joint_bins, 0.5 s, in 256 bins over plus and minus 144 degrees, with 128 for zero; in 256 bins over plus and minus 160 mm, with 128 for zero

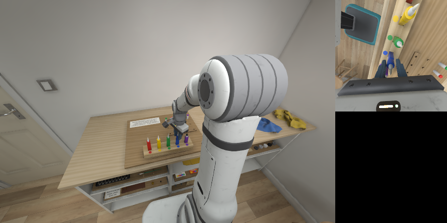R joints 3 7 128 0 44 -117, 436 -19 136, 1 0 -100, 91 42 0, 27. Torso joints 494. Base. Camera 8 133 679, 77 -16 -62, -20 -98 0

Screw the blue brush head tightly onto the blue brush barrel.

128 128 128 128 128 161 0 128 128 128 128
